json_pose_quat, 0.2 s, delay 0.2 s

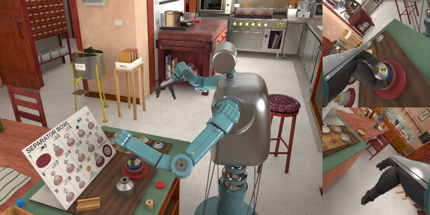R 486 -219 1011, 0 0 -100, 100 0 0, 96, tips 15 -12 123, 21 106 124, 4 106 125. L 501 321 882, 0 0 -100, -15 99 0, 59, tips 15 -10 125, 22 -83 125, 4 -84 126. Base. Camera 54 1303 1697, 26 -86 -44, -96 -29 -1
{"right": {"position": [0.486, -0.219, 1.011], "rotation": [0.000, -0.707, -0.707, 0.000], "gripper": 0.096, "thumb": [0.015, -0.012, 0.123], "index": [0.021, 0.106, 0.124], "middle": [0.004, 0.106, 0.125]}, "left": {"position": [0.501, 0.321, 0.882], "rotation": [0.001, 0.076, -0.997, 0.000], "gripper": 0.059, "thumb": [0.015, -0.010, 0.125], "index": [0.022, -0.083, 0.125], "middle": [0.004, -0.084, 0.126]}, "base": [0.000, 0.000, 0.000]}

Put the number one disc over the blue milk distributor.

{"left": {"position": [0.501, 0.321, 0.872], "rotation": [0.000, 0.076, -0.997, 0.000], "gripper": 0.044, "thumb": [0.015, -0.016, 0.124], "index": [0.021, -0.080, 0.125], "middle": [0.004, -0.081, 0.125]}}
